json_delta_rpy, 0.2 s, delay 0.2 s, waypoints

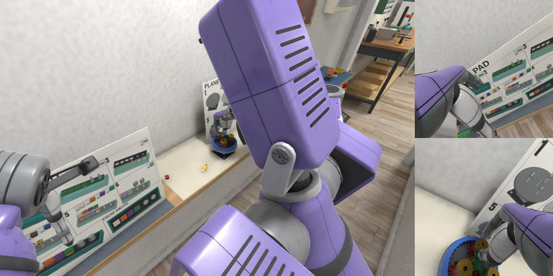R 488 -340 978, 1 1 -100, 96 -29 0, 7, tips 9 31 123, 17 63 125, 7 44 66, -10 41 58. L 392 309 1173, 0 0 -100, -100 0 0, 96, tips 15 12 123, 21 -106 124, 4 -106 125, -13 -107 122. Base. Camera 33 302 1544, 50 -62 -61, -76 -65 3

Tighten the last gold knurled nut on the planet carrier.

{"right": {"position": {"x": -2.5, "y": -3.4, "z": -0.1}, "rotation": {"roll": -0.5, "pitch": 0.3, "yaw": -2.4}, "grip": 0.00, "thumb": {"thumb_x": 11.3, "thumb_y": 29.5, "thumb_z": -12.0}, "index": {"index_x": 4.6, "index_y": -29.5, "index_z": -13.5}, "middle": {"middle_x": 0.0, "middle_y": 1.0, "middle_z": -2.7}, "ring": {"ring_x": 0.0, "ring_y": 0.8, "ring_z": -1.6}}, "left": {"position": {"x": -0.9, "y": -0.6, "z": 0.5}}, "base": {"forward": 0.0, "left": 0.2, "turn_left": 0.0}}
